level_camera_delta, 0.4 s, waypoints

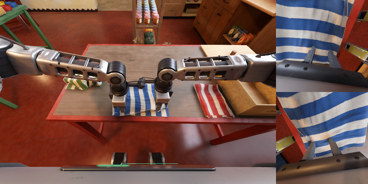R 96 440 249, 0 100 -3, 3 3 100, 46. L -70 441 234, 0 100 -3, -3 -3 -100, 42. Base. Head 0 54. Camera 1255, 0 81 58, 100 0 0

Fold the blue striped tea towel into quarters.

R500500491500500500513 L500500492500500500512 B500500500 E500499
